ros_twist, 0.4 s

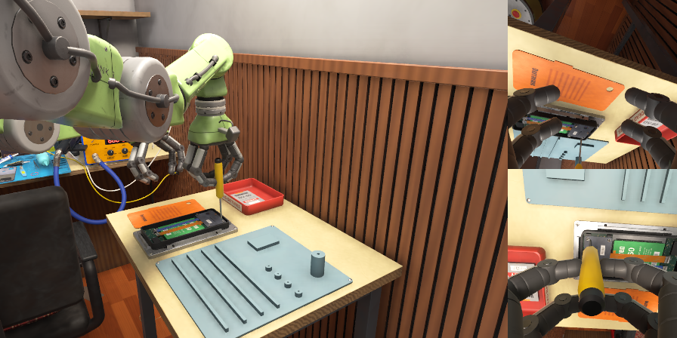R 527 135 926, 0 0 -100, -100 4 0, 11, tips 19 -14 130, 18 13 131, -18 6 130, -18 -6 130. L 506 323 895, 9 -42 -90, 98 22 0, 60, tips 18 38 138, 18 -38 139, -18 -39 139, -18 38 139. Base. Camera 116 -478 1218, 61 72 -34, 76 -65 0

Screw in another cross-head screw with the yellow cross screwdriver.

right_twist: {linear: {x: -0.030, y: -0.027, z: 0.000}, angular: {x: 0.00, y: 0.00, z: 2.13}}
right_gripper: {position: 0.000}
right_thumb: {thumb_x: 0.000, thumb_y: 0.000, thumb_z: 0.000}
right_index: {index_x: 0.000, index_y: 0.000, index_z: 0.000}
right_middle: {middle_x: 0.000, middle_y: 0.000, middle_z: 0.000}
right_ring: {ring_x: 0.000, ring_y: 0.000, ring_z: 0.000}
left_twist: {linear: {x: 0.000, y: 0.000, z: 0.000}, angular: {x: 0.00, y: 0.00, z: 0.00}}
left_gripper: {position: 0.060}
left_thumb: {thumb_x: 0.000, thumb_y: 0.000, thumb_z: 0.000}
left_index: {index_x: 0.000, index_y: 0.000, index_z: 0.000}
left_middle: {middle_x: 0.000, middle_y: 0.000, middle_z: 0.000}
left_ring: {ring_x: 0.000, ring_y: 0.000, ring_z: 0.000}
cmd_vel: {linear: {x: 0.000, y: 0.000}, angular: {z: 0.000}}
